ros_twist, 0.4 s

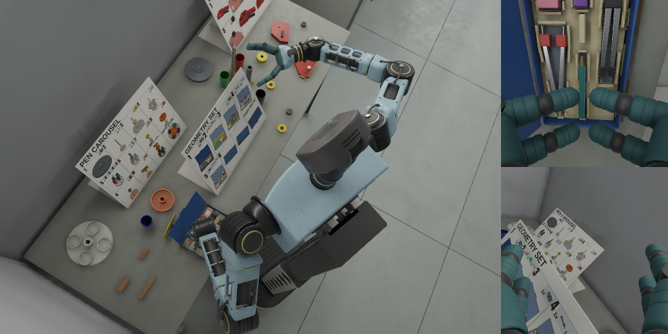R 521 -199 393, 35 93 -8, 86 -29 41, 112, tips 19 -66 131, 19 66 131, -19 66 131, -19 -66 131. L 203 280 52, 7 3 -100, -93 -36 -7, 7, tips 19 12 109, 19 -12 109, -19 -12 109, -19 12 109. Base. Camera -27 409 1560, 21 -28 -93, -63 -77 9

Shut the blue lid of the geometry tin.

right_twist: {linear: {x: 0.000, y: 0.000, z: 0.000}, angular: {x: 0.00, y: 0.00, z: 0.00}}
right_gripper: {position: 0.112}
right_thumb: {thumb_x: 0.000, thumb_y: 0.000, thumb_z: 0.000}
right_index: {index_x: 0.000, index_y: 0.000, index_z: 0.000}
right_middle: {middle_x: 0.000, middle_y: 0.000, middle_z: 0.000}
right_ring: {ring_x: 0.000, ring_y: 0.000, ring_z: 0.000}
left_twist: {linear: {x: 0.000, y: -0.001, z: 0.002}, angular: {x: 0.00, y: 0.00, z: 0.00}}
left_gripper: {position: 0.008}
left_thumb: {thumb_x: 0.000, thumb_y: 0.000, thumb_z: 0.000}
left_index: {index_x: 0.000, index_y: 0.000, index_z: 0.000}
left_middle: {middle_x: 0.000, middle_y: 0.000, middle_z: 0.000}
left_ring: {ring_x: 0.000, ring_y: 0.000, ring_z: 0.000}
cmd_vel: {linear: {x: 0.000, y: 0.000}, angular: {z: 0.000}}
